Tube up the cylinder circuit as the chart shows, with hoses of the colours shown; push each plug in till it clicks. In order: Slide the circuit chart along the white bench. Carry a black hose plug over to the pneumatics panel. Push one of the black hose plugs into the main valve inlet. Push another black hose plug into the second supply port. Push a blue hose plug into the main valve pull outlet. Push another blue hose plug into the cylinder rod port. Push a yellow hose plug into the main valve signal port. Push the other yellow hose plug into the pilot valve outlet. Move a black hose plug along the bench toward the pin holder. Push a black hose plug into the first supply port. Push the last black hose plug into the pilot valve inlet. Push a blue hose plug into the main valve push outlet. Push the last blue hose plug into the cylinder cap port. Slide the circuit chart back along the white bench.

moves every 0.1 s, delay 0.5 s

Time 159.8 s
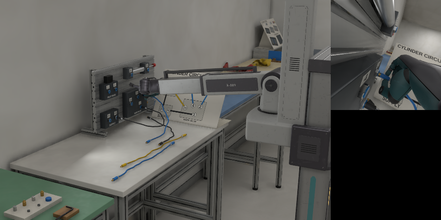C516 R477668921487582556544454577000t517535605i519559605m506536586r492531578l482533571e496638858

Rm500499496r500499496l501499496
Rm500499496r500499496l501499496
Ri503487491m500499496r500499496
Rm500499496r500499496l500500497
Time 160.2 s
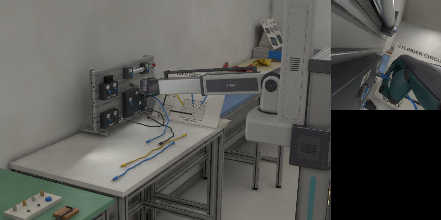C516 R477668921487582556544454577000t518536603i519557603m506534583r492530575l483531566e496638858

Rm500499496r500499496
hold
Rm500500497r500500497l500501499
hold
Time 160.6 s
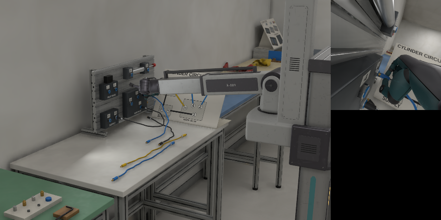C516 R477668921487582556544454577000t518537604i519557604m507533577r492529570l484530561e496638858

hold
R500499501m500501498r499501498
hold
R499499501
R498499501
hold
R497500502
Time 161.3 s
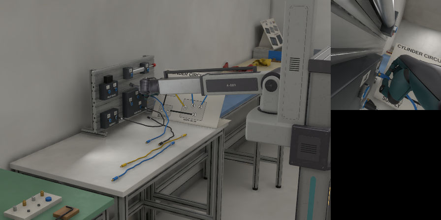C516 R477668921487582556544454577000t518537604i519557604m507532571r492528565l483531557e496638858

hold
hold
hold
hold
